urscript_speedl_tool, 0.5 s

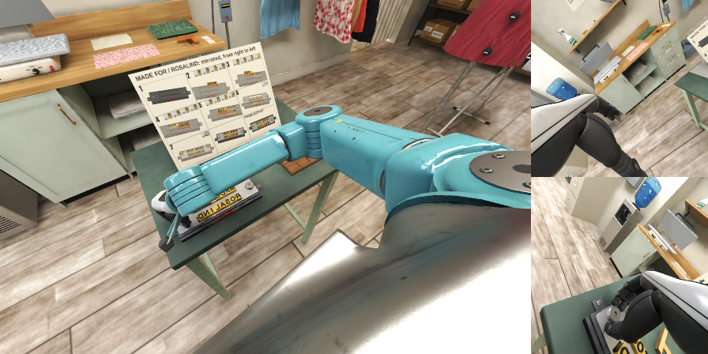R -223 480 233, 1 100 0, -87 0 50, 27, tips 14 24 124, 24 66 125, 6 67 125. L -551 101 59, 0 100 0, 61 0 -79, 96, tips 15 12 123, 21 -106 124, 4 -106 125. Base. Head -38 52. Camera 520, 0 79 62, 100 0 0

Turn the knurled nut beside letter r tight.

speedl(in_tool([0.000, -0.004, 0.001, 0.01, -0.01, -1.68]), a=5) # right
rq_move(160) # right
set_thumb([0.002, 0.003, 0.000]) # right
set_index([0.000, 0.002, 0.000]) # right
set_middle([0.000, -0.001, -0.001]) # right
speedl(in_tool([0.000, 0.000, 0.000, 0.00, 0.00, 0.00]), a=5) # left
rq_move(0) # left
set_thumb([0.000, 0.000, 0.000]) # left
set_index([0.000, 0.000, 0.000]) # left
set_middle([0.000, 0.000, 0.000]) # left
set_base([0.000, 0.000, 0.000])
set_head([0.00, 0.00])
